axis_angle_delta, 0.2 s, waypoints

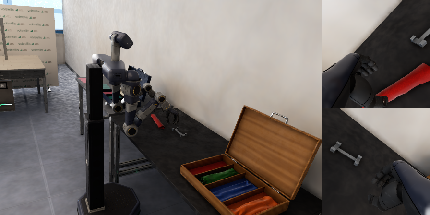R 410 -199 1023, 1 0 -100, 100 0 1, 24, tips 15 27 124, 21 66 125, 4 66 125, -13 67 122, -28 69 109. L 479 162 973, 0 0 -100, -99 13 0, 64, tips 15 -7 124, 21 -86 125, 4 -86 125, -12 -87 122, -28 -90 109. Base. Camera -459 -1749 1799, 42 84 -35, 90 -42 8

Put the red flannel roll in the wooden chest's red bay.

right position: 0.0 0.0 0.0; thumb: 0.0 0.0 0.0; index: 0.0 0.0 0.0; middle: 0.0 0.0 0.0; ring: 0.0 0.1 0.0; little: 0.0 0.0 0.0
left position: 0.0 0.0 -0.2; gripper: 6.5; thumb: 0.0 0.0 0.0; index: 0.0 0.0 0.0; middle: 0.0 0.0 0.0; ring: 0.0 0.0 0.0; little: 0.0 0.0 0.0
base: 0.0 0.0 0.0
